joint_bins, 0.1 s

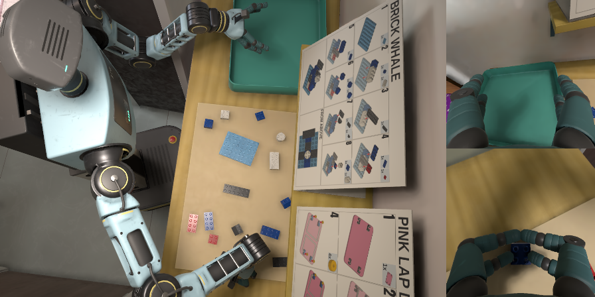R joints 66 86 -99 95 -112 86 64, 281 -568 42, -39 -36 -85, -67 74 0, 0, tips 19 -6 109, 19 7 109, -19 18 109, -19 -18 109. L joints 17 3 -14 125 -4 -79 82, 577 154 277, 88 -7 -47, -22 -93 -28, 112, tips 19 66 131, 19 -66 131, -19 -66 131, -19 66 131. Torso joints 731. Base. Camera 308 -390 1147, 5 22 -97, 96 -27 -1

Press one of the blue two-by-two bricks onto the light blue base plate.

128 129 128 130 128 129 128 0 128 128 128 128 128 128 128 128 128 128 128 128 128 128 128 128 128 128 128 255 128 128 128 128 128 128 128 128 128 128 128 128 128 128 128 128
